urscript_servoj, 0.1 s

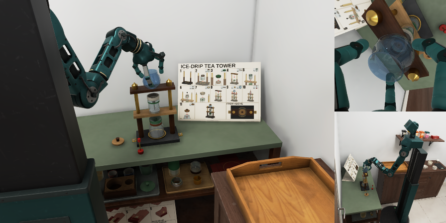R joints 30 13 111 -25 -71 -145, 470 -284 316, 27 -20 -94, -37 88 -30, 83, tips 0 -49 152, 43 25 153, -43 25 153. Torso joints 824. Base. Camera -653 -285 743, 88 -4 -47, -9 -99 -7
servoj([0.5246, 0.2309, 1.9360, -0.4395, -1.2460, -2.5221])
rq_move(112)
set_thumb([0.000, -0.049, 0.152])
set_index([0.043, 0.025, 0.153])
set_middle([-0.043, 0.025, 0.153])
set_torso([0.824])
set_base([0.000, 0.000, 0.0000])

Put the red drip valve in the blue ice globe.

servoj([0.5250, 0.2828, 2.0079, -0.4240, -1.3586, -2.5764])
rq_move(113)
set_index([0.042, 0.025, 0.153])
set_base([0.000, 0.000, -0.0003])
